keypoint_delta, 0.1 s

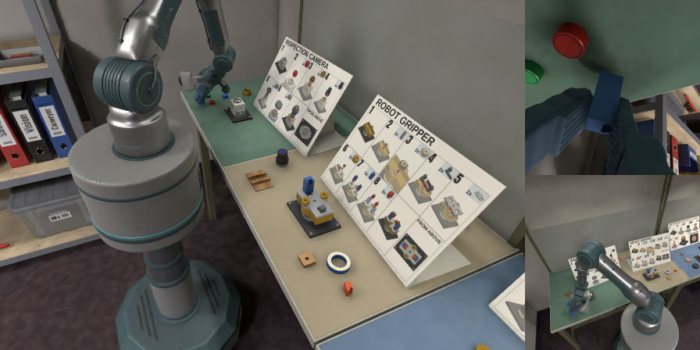R -269 663 1321, -53 79 32, -51 1 -86, 19. Base. Camera 706, 0 63 77, 100 0 0

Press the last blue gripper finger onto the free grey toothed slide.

R500497500494501492504501509 B500500500
